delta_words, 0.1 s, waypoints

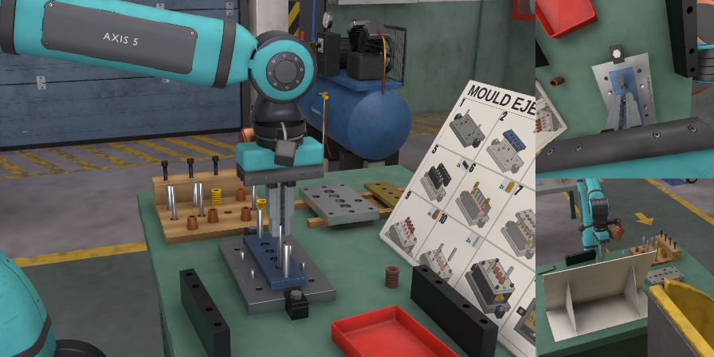R 15 334 735, 0 100 0, -96 0 -29, 6. Camera 431, 0 34 94, 100 1 0

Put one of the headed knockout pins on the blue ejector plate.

R right 0 tipaway 0 open 13
